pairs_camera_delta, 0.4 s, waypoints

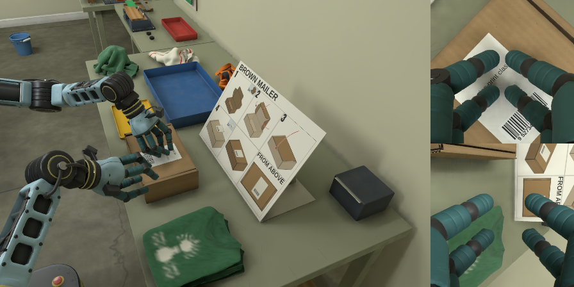R -170 85 766, 61 15 78, 58 -76 -30, 26, tips 18 -15 131, 19 27 131, -19 27 131, -19 -16 131. L -152 19 949, 50 77 39, -39 60 -70, 4, tips 19 10 131, 19 -10 131, -19 -10 131, -19 10 131. Base. Camera 1579, 2 -77 -64

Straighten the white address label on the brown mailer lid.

R: position x=-1 y=+0 z=-1 rotation rx=-0.1 ry=+0.3 rz=-0.1 grip=-1 index index_x=+0 index_y=+0 index_z=+0 middle middle_x=+0 middle_y=-1 middle_z=+1 ring ring_x=+0 ring_y=+0 ring_z=+0 | L: position x=-32 y=+8 z=-11 rotation rx=-0.2 ry=-4.3 rz=-4.2 grip=+1 thumb thumb_x=+0 thumb_y=+0 thumb_z=+0 index index_x=+0 index_y=+0 index_z=+0 middle middle_x=+0 middle_y=+0 middle_z=-1 ring ring_x=+0 ring_y=+1 ring_z=+0 | base forward=+0 left=+0 turn_left=+0.0
